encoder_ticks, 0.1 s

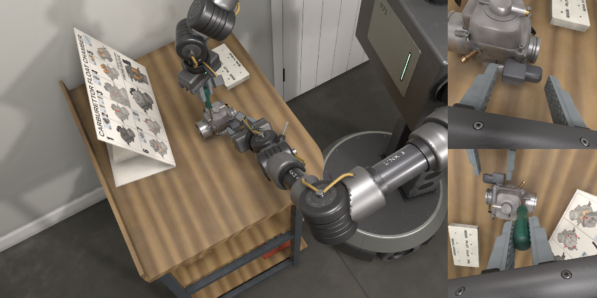R joints 126 0 -133 78 -55 44 -138, 595 -88 1022, 0 0 -100, 81 58 0, 18. L joints 87 19 -119 103 -6 -9 -94, 520 -70 846, 19 -79 -58, -97 -23 0, 58. Torso joints 671. Base. Camera 623 654 1989, -3 -50 -86, -96 26 -12
3482,2046,532,2930,1424,2547,476,18,3042,2266,696,3216,1981,1942,979,58,671,0,0,2048

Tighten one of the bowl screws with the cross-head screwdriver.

3482,2046,532,2930,1424,2547,476,1,3026,2242,698,3186,1984,1942,977,58,671,0,0,2048
